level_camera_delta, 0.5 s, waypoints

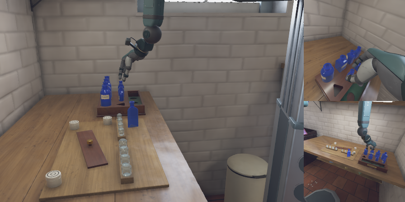R -132 204 1086, -34 93 -17, -44 0 90, 18, tips 15 24 125, 15 69 126, 7 44 74. Camera 1159, 0 28 96, 100 0 0

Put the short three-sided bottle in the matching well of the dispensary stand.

R532490378521441476500t500500500i499501500m500500500
